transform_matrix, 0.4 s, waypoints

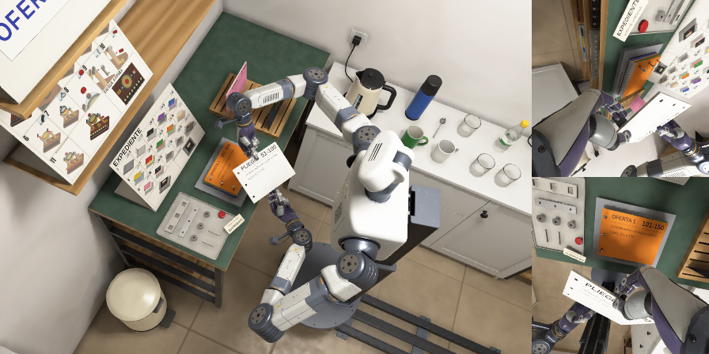R 441 -196 229, -68 60 -41, 31 -27 -91, 0, tips 15 40 124, 24 53 126, 6 53 125, -10 42 56, -22 41 51. L 342 -99 167, 43 -82 38, -31 26 92, 26, tips 15 -25 124, 24 -65 126, 6 -67 125, -10 -40 66, -21 -39 60. Camera 398 645 1703, -1 -46 -89, -98 -17 10
right matrix: 0.659 0.311 -0.684 0.441 0.752 -0.272 0.601 -0.196 0.001 -0.911 -0.413 0.229; gripper: 0.000; thumb: 0.015 0.040 0.124; index: 0.024 0.053 0.126; middle: 0.006 0.053 0.125; ring: -0.010 0.042 0.056; little: -0.022 0.041 0.051
left matrix: 0.847 -0.307 0.434 0.342 0.513 0.259 -0.818 -0.099 0.139 0.916 0.377 0.167; gripper: 0.026; thumb: 0.015 -0.025 0.124; index: 0.024 -0.065 0.126; middle: 0.006 -0.067 0.125; ring: -0.010 -0.040 0.066; little: -0.021 -0.039 0.060

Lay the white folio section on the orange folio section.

right matrix: 0.659 0.310 -0.685 0.441 0.752 -0.270 0.601 -0.196 0.001 -0.912 -0.411 0.229; thumb: 0.022 0.081 0.099; index: 0.018 0.030 0.114; middle: 0.004 0.034 0.112; little: -0.021 0.041 0.051
left matrix: 0.846 -0.309 0.435 0.350 0.515 0.258 -0.818 -0.116 0.140 0.915 0.377 0.175; gripper: 0.009; thumb: 0.015 -0.033 0.124; index: 0.023 -0.053 0.126; middle: 0.006 -0.059 0.125; little: -0.021 -0.039 0.059
